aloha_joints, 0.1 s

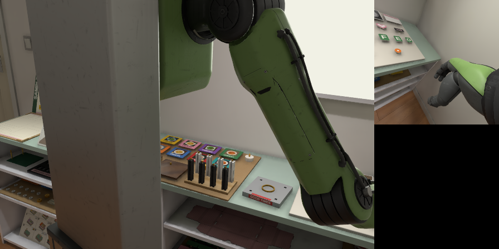R joints 3 31 71 -46 51, 470 -482 101, 4 -6 -100, 71 -70 7, 54, tips 15 12 124, 23 81 125, 6 81 125, -10 40 66. Torso joints 864. Base. Camera -418 -490 685, 70 63 -35, 67 -74 1
[0.045, 0.547, 1.246, -0.802, 0.886, 0.56, 0.015, 0.012, 0.124, 0.023, 0.081, 0.125, 0.006, 0.081, 0.125, -0.010, 0.040, 0.066, 0.864, 0.000, 0.000, 0.000]

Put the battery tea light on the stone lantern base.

[0.152, 0.511, 1.080, -0.779, 0.836, 0.56, 0.015, 0.012, 0.124, 0.023, 0.081, 0.125, 0.006, 0.080, 0.125, -0.010, 0.040, 0.066, 0.864, 0.000, 0.000, 0.000]
